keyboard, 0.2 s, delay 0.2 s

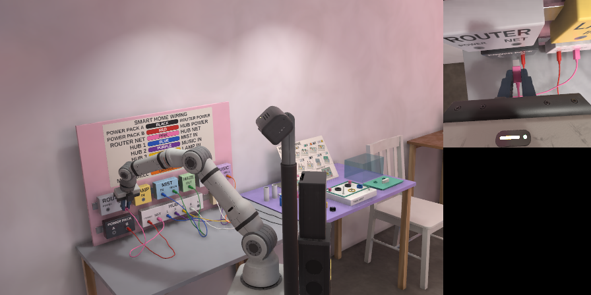R -500 735 1853, -25 90 36, 82 -1 57, 14. Base. Camera 1691, -1 25 97, 100 6 0

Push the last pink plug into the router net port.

> x14
